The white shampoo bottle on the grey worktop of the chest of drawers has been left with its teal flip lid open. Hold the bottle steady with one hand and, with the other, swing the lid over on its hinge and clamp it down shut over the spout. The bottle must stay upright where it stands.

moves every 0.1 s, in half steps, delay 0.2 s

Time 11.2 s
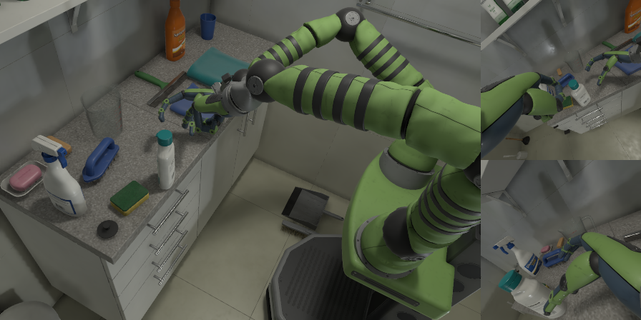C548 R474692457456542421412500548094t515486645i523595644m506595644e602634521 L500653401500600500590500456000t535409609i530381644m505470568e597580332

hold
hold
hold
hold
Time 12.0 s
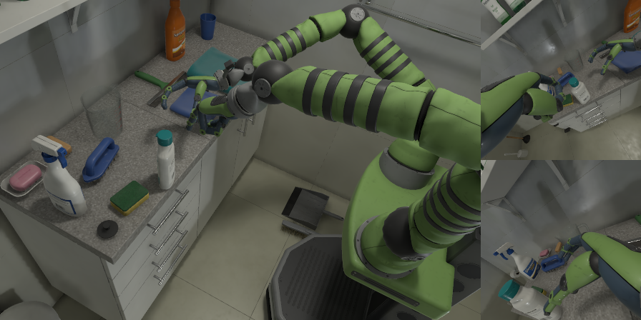C548 R475687463456542421412500548094t515486645i523595644m506595644e607633526 L502652399500600500590500456000t535409609i530381644m505470568e601579332

hold
hold
hold
hold
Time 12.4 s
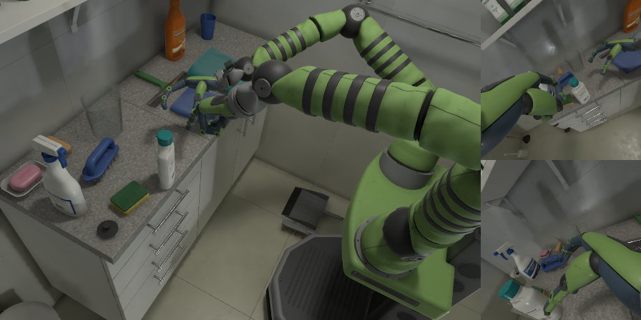C548 R475687463456542421412500548094t515486645i523595644m506595644e607633526 L502652399500600500590500456000t535409609i530381644m505470568e601579332

done
